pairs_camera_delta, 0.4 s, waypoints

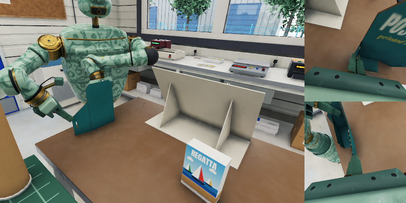R -320 64 629, 41 59 69, 66 33 -67, 0. L -200 7 771, 45 89 -5, -67 30 -68, 1. Base. Camera 429, 3 -90 -43

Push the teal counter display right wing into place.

R: position x=-3 y=-11 z=+57 rotation rx=+0.3 ry=-0.7 rz=+0.3 | L: position x=+0 y=+5 z=+1 rotation rx=+0.6 ry=-0.1 rz=+0.9 grip=-1 | base forward=+0 left=+0 turn_left=+0.1
